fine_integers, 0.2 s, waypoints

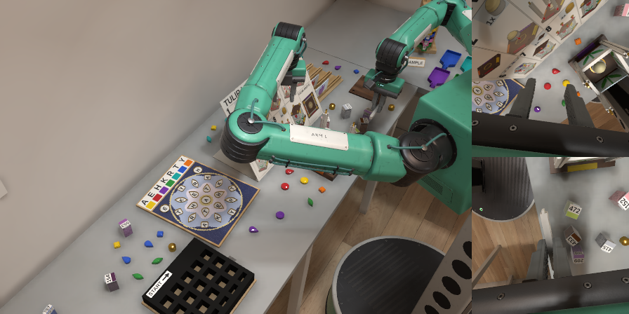R 368 -12 174, 0 0 -100, 94 35 -1, 8. L 504 273 262, -1 0 -100, -58 -81 0, 40. Base. Camera -318 1025 1176, 56 -39 -73, -58 -82 -1
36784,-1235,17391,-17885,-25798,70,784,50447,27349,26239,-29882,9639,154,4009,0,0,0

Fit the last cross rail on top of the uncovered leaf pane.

36384,3445,21016,-18330,-25480,92,0,50451,27386,26222,-29886,9638,153,4009,5,1,-7
